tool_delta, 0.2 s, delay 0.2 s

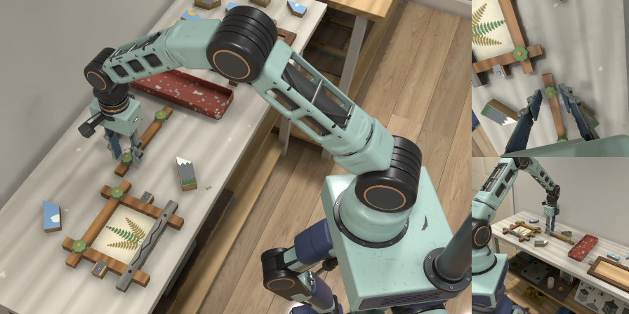R -232 1091 791, 1 100 -1, -90 1 43, 44. Base. Camera 1930, 2 81 58, 100 -2 0

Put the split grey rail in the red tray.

R501499488500500500501 B500500500
